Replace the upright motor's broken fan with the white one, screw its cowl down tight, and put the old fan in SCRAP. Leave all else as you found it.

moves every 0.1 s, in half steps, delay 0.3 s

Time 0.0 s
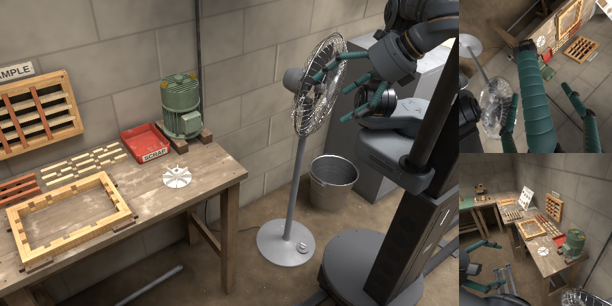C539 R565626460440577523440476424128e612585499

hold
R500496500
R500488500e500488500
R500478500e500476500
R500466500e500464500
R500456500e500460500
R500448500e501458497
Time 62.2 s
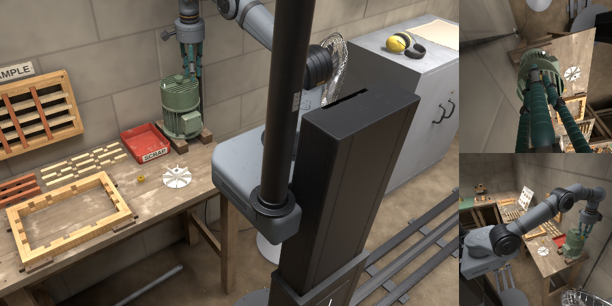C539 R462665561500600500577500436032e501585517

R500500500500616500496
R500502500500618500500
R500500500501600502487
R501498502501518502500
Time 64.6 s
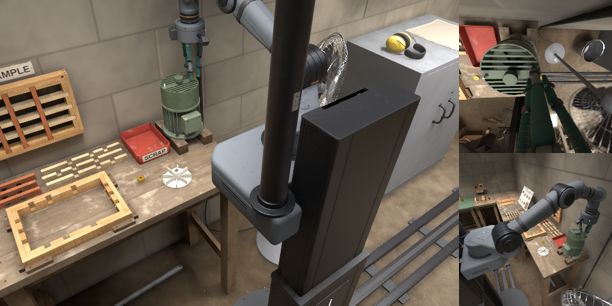C539 R462665562500600500496500600024e500580517

R502498499501382497509
R502498499501380497500
R502498499501390497500e499502498
R502500499500432500500
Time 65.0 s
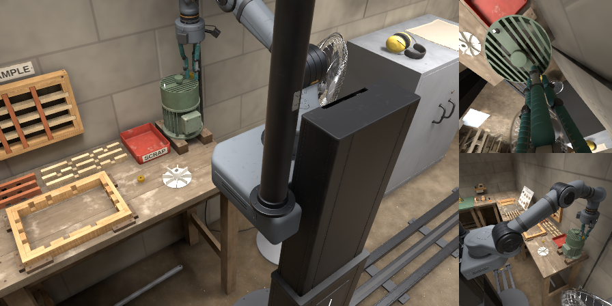C539 R462665562499600500419499559024e500579517

R502500499500478500500
hold
hold
R502500499500550500510
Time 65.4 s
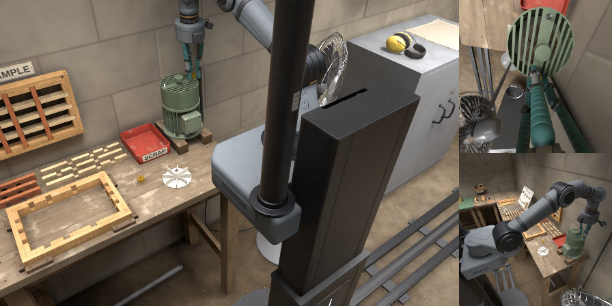C539 R462665562499600500400499499024e500579517

R502500499500600500508
R500500500500618500500
R497500499501616502500
R498500501501616502500e504510500
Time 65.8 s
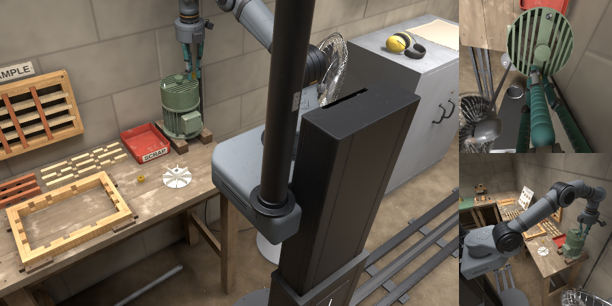C539 R463665561500600500403500525030e500579517

R500498500498618501500
R502500499498618501500
R500500500501618502500
R500500500501618502500
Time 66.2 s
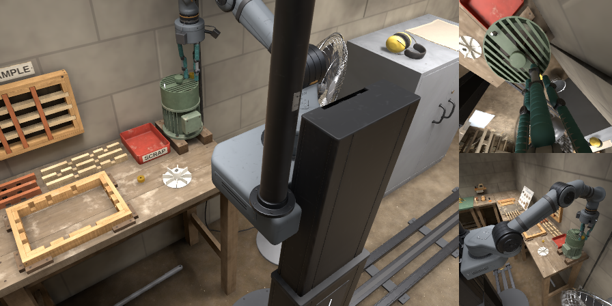C539 R462665561500600500459500591033e500580517

R500498500501618502500e503510501
R498500501500618500500
R500502500498616501500
R500502500501616502500
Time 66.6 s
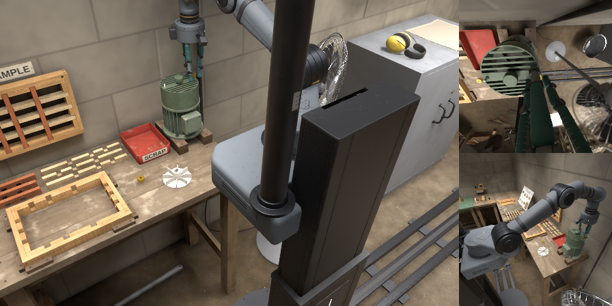C539 R463665561500600500546500589033e500581517

R500500500501618502500e506512499
R500498500501618502500
R500500500501618502500
R500502500500616500500
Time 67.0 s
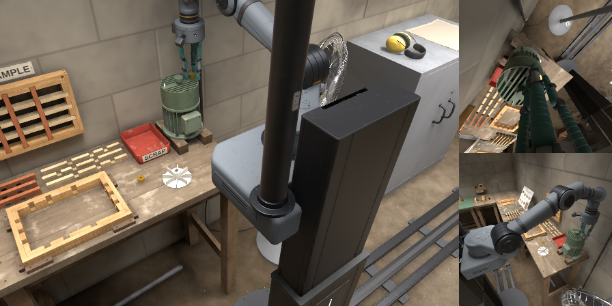C539 R462665561500600500598500520033e500583517

R500500500500618500500
R500498500501618502500e504514500
R500500500501618502500
R500500500501618502500
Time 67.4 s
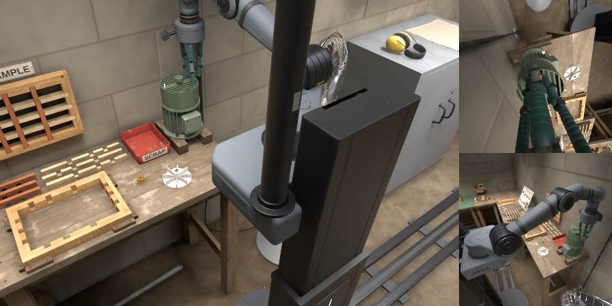C539 R462665561501600500577500436033e501585517

R500500500501616502496
R500500500501618502500
R500500500500602500488e502518499
R500500500498518501500
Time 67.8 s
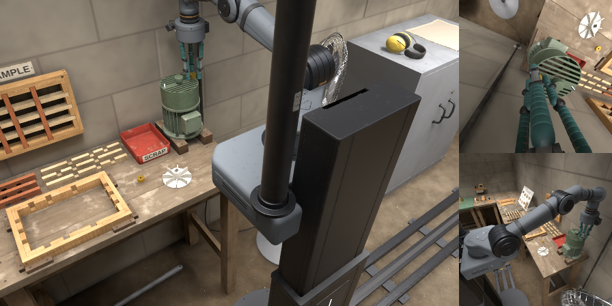C539 R462665561500600500497500400032e501587517

R501502502500428500500
R502500499499388498500
R502500499499382498494
R502500499499382498500
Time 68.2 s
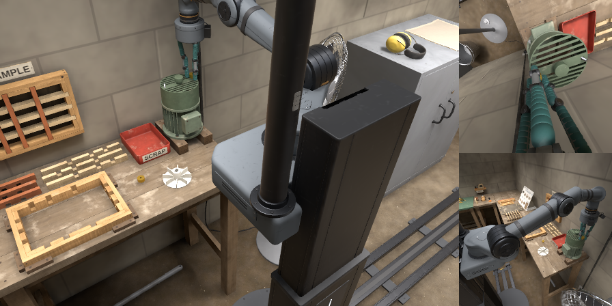C539 R462664561499600500460500408025e502588517

R502500499502382499500e496494502
R502500499502382499500
R502500499501382497500
R502500499501382497500
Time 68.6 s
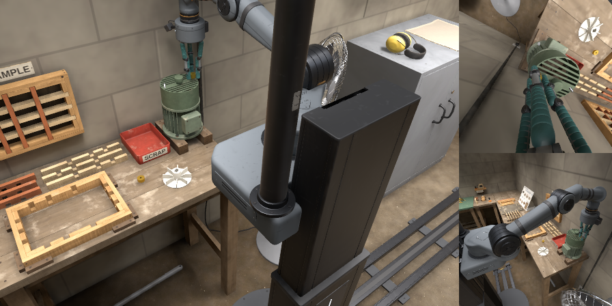C539 R462664561500600500547500412024e501585517

R502500499499384498500
R502500499499382498500e496498502
R502500499501382497500
R502500499501382497500
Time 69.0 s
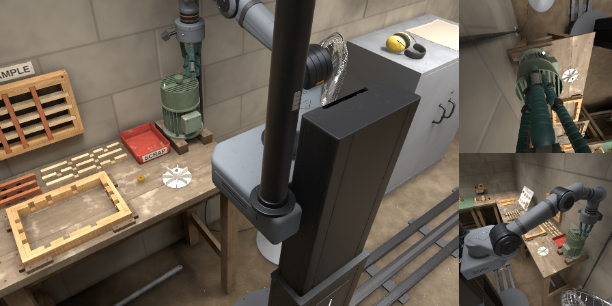C539 R462664561499600500598501481024e501582517

R502500499501382497500
R502500499501382497500
R502500499499382498500e498500501
R502500499499382498500
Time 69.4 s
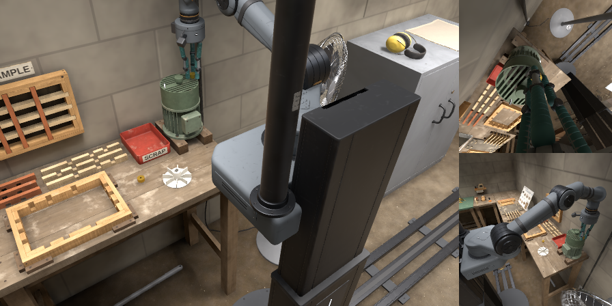C539 R462664561500600500576500565024e500581517

R502500499501382497500
R502500499501382497500
R502500499501382497500
R502500499501382497500e497500499
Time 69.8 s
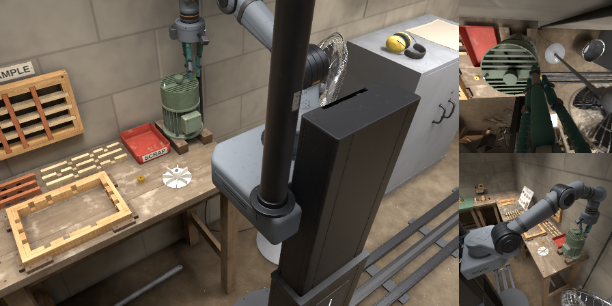C539 R462664562499600500496500600024e500580517

R502500499501382497509
R502500499501382497500
R502500499501390497500
R502500499500432500500
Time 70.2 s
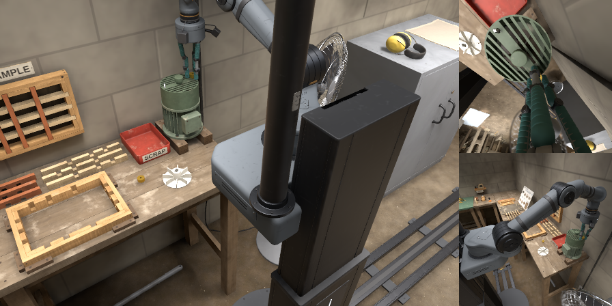C539 R462664562500600500419500559024e500579517

R502500499500476500500
hold
hold
R502500499500548500510
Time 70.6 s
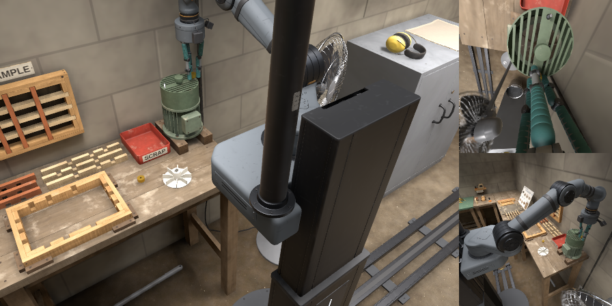C539 R462664562500600500400500499024e499578517

R502500499500596500508e502506499
R500500500500612500500
R498500501501612502500
R500500500501610502500e504506500
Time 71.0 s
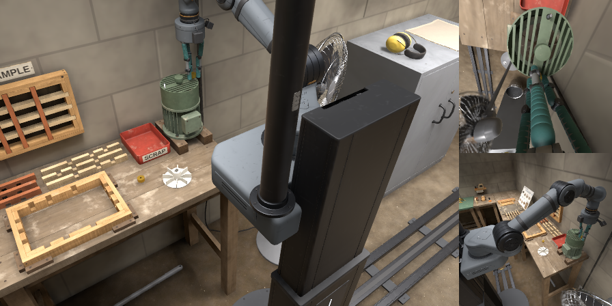C539 R462664561500600500403500523028e499578517

R500500500498610501500
R500500500498612501500
R500500500501612502500
R497500499501610502500e505506497
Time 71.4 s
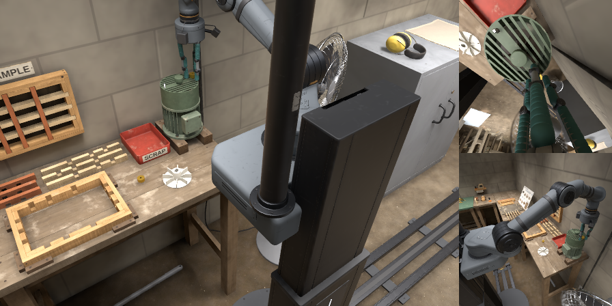C539 R462664561500600500453500588033e500580517

R500500500500610500500
R500500500500610500500
R498500501501610502500
R500500500501612502500e506510499
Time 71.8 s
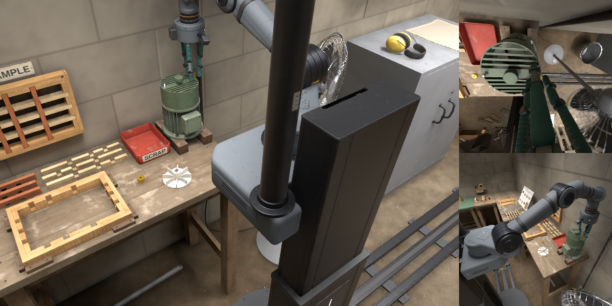C539 R462664561500600500535500594033e500581517

R502500499501610502500
R502500499499610503500
R498500501499610503500
R498500501500612500500
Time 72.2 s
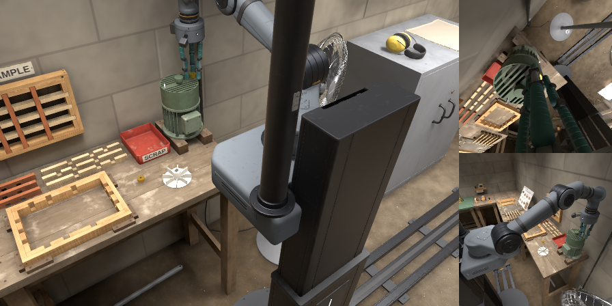C539 R462664561500600500593500536033e500582517

R500500500500612500500e501516502
R500500500501610502500
R503500501501612502500
R500500500500610500500
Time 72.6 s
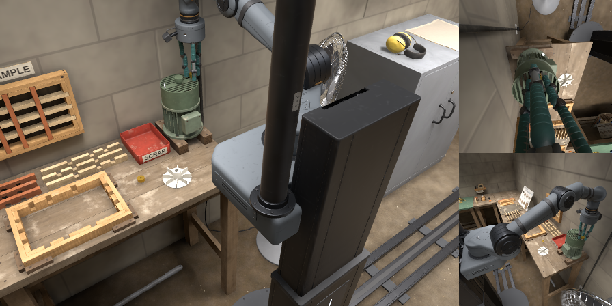C539 R462664561500600500589500454033e501584517

R500502500500610500496
R500502500501610502500
R500498500501594502489e505514497
R500498500500518500500
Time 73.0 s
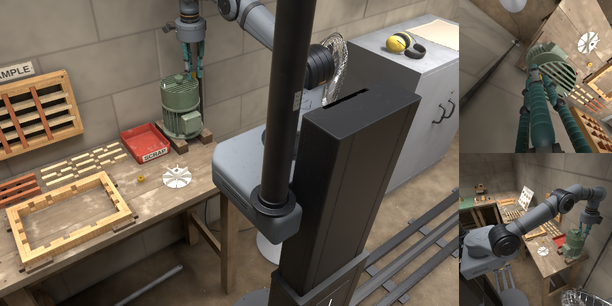C539 R462664561500600500524500403032e501586517

R500500500499434498500
R502500499499396498500
R502500499500388500494
R502500499500388500500
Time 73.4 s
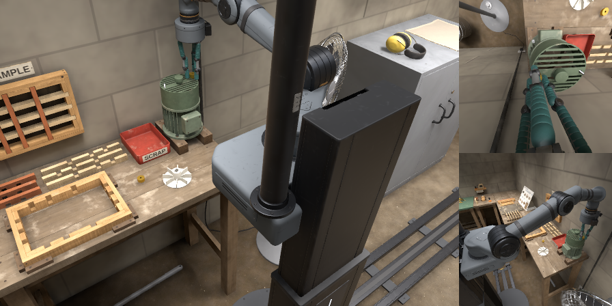C539 R462664561500600500489500401025e501587517

R502500499499388498500e498496501
R502500499499390498500
R502500499501390497500
R502500499502388499500
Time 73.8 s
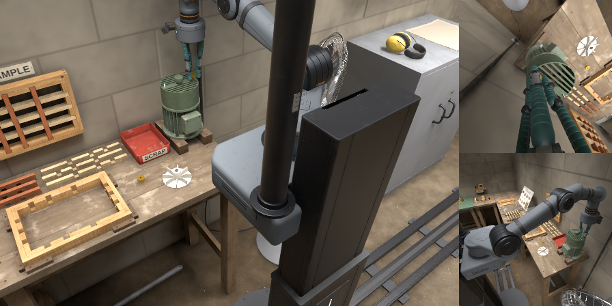C539 R462664561499600500567500426024e501584517

R502500499499390498500
R502500499499390498500e496496502
R502500499499390498500
R502500499499388498500
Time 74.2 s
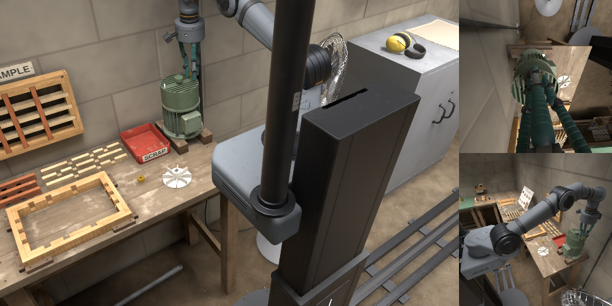C539 R462664561499600500600501501024e500582517

R502500499501388497500
R502500499501390497500e497500499
R502500499501390497500
R502498499499390498500
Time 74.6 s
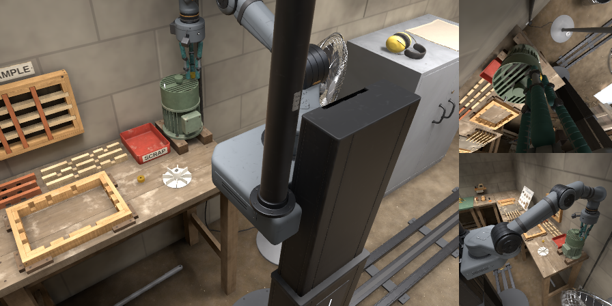C539 R462664562499600500566500575024e500580517

R502498499499388498500
R502496499501388497500
R502496499502390499500
R502494499502390499500e500500500
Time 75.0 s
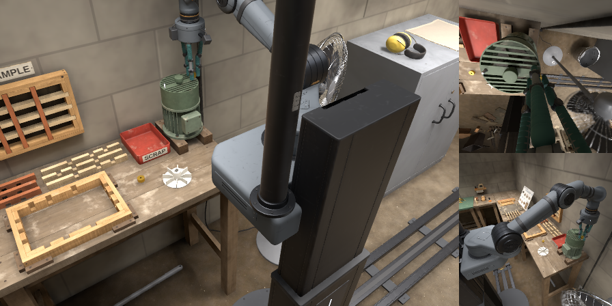C539 R462664562500600500487500599024e500579517

R502494499501390497500
R502494499501390497500
R500498500499396498500
R500500500500436500500
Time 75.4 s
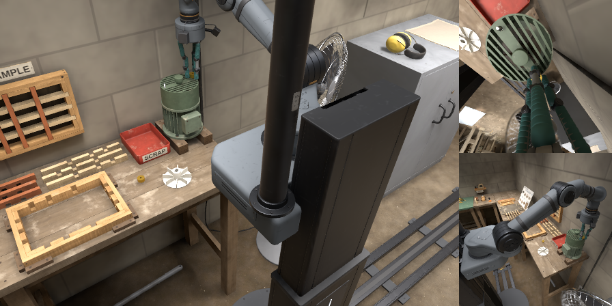C539 R462664562500600500417500556024e500579517

R500500500500478500500
hold
hold
R500490500
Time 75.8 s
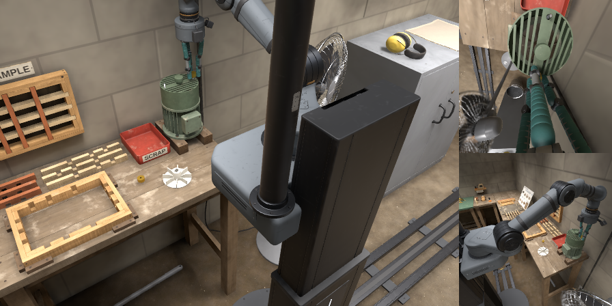C539 R462664561500600500400500499024e499578517

R500476500
R499458498
R498450492500502500500
R490456473500504500500
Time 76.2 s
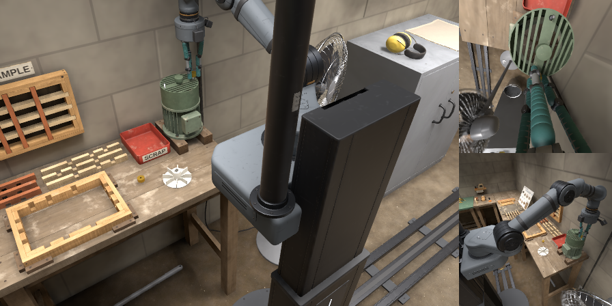C539 R462662562500600500400500499024e499577517

R482470450500506500500
R471492422500512500500e501476456
R464514404500520500500
R463532397498528501500
